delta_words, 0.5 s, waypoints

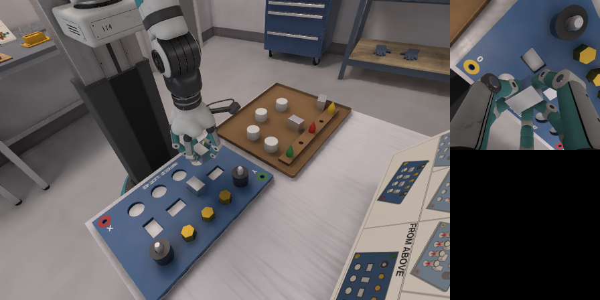R -101 417 412, 0 100 0, -72 0 -69, 22, tips 0 -21 146, 27 -9 145, 8 17 144, -7 17 144, -27 -9 146. Camera 513, -6 71 70, 100 8 0

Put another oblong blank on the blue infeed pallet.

R left 95 down 12 near 142 ccw 3 close 15t500525483i468513479m503469484r497470484l533514477
